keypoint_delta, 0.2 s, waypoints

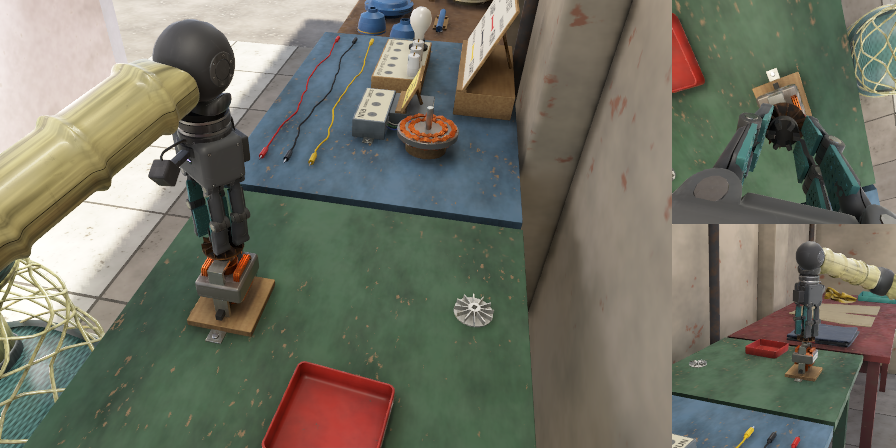R -156 457 563, -1 100 -2, -65 1 76, 37. Camera 1389, 0 63 78, 100 0 0

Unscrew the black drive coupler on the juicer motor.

R502500500481501471516500534
